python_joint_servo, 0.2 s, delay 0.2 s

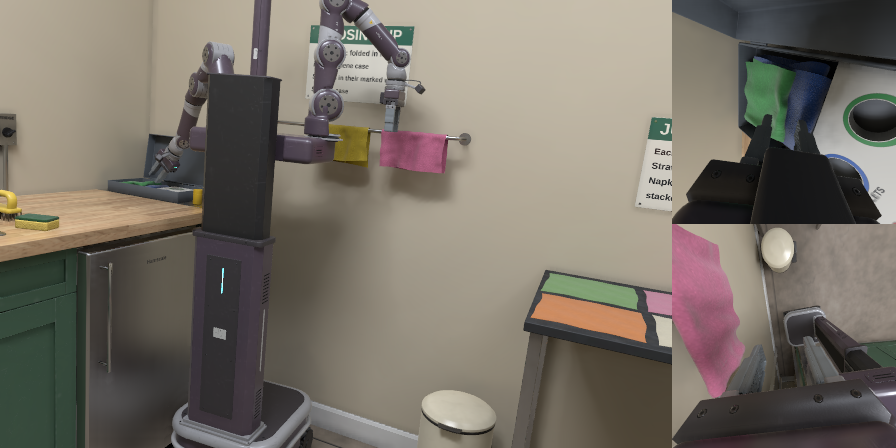R joints 61 -1 -11 143 0 49 -151, 171 -384 1275, 0 0 -100, -100 0 0, 54. L joints 57 29 86 34 -106 18 39, 279 647 985, 6 64 -77, -7 -76 -64, 34. Torso joints 906. Base. Camera -1617 -858 1270, 93 33 -18, 35 -93 9
right.servo_j([1.058, -0.018, -0.188, 2.495, 0.004, 0.855, -2.634])
right.gripper.move(0.054)
left.servo_j([0.991, 0.499, 1.503, 0.594, -1.856, 0.322, 0.686])
left.gripper.move(0.034)
torso.move(0.906)
base.move(0.000, 0.000, 0.000)

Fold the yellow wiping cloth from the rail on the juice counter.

right.servo_j([1.058, -0.021, -0.183, 2.492, 0.005, 0.856, -2.635])
left.servo_j([1.005, 0.448, 1.155, 1.028, -1.567, 0.251, 0.402])
left.gripper.move(0.042)
